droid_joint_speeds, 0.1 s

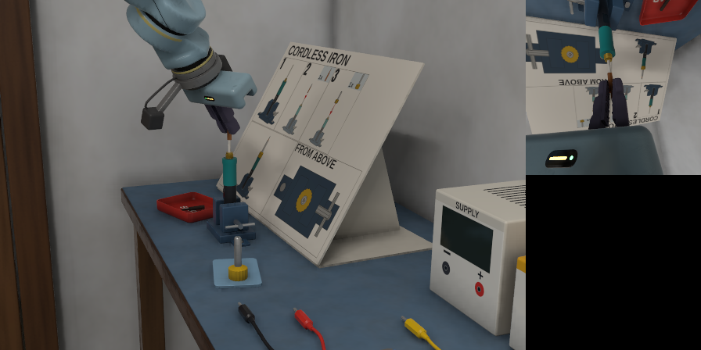R joints -54 40 -6 95 -29 18 37, 507 468 169, 47 28 -84, -51 86 0, 6. Torso joints 512. Camera 258 -509 359, 29 92 -26, 95 -30 0

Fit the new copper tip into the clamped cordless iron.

[0.00, 0.00, 0.00, 0.00, 0.00, 0.00, 0.00, 0.74, 0.000]
